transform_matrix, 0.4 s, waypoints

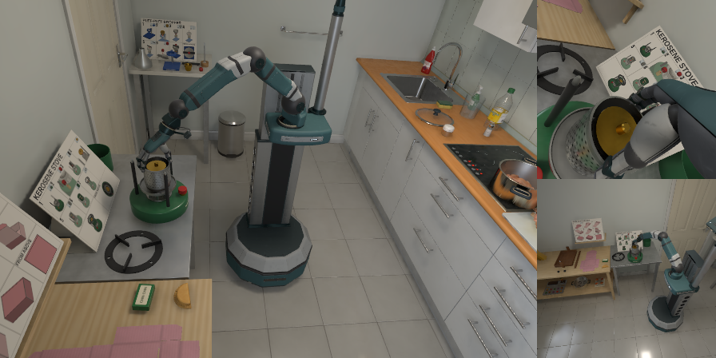R 382 -603 213, -1 0 -100, 46 -89 -1, 96, tips 15 -8 124, 24 104 124, 6 103 126. Base. Camera 1567 -424 1070, -77 18 -61, 15 98 10
matrix: 0.887 0.462 -0.011 0.382 0.462 -0.887 0.004 -0.603 -0.008 -0.008 -1.000 0.213; gripper: 0.096; thumb: 0.015 -0.008 0.124; index: 0.024 0.104 0.124; middle: 0.006 0.103 0.126
base: 0.000 0.000 0.000

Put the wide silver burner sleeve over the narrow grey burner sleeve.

matrix: 0.884 0.467 -0.010 0.383 0.467 -0.884 0.007 -0.603 -0.005 -0.010 -1.000 0.200; gripper: 0.082; thumb: 0.016 0.021 0.127; index: 0.023 0.085 0.127; middle: 0.006 0.093 0.127
base: 0.000 0.000 -0.001
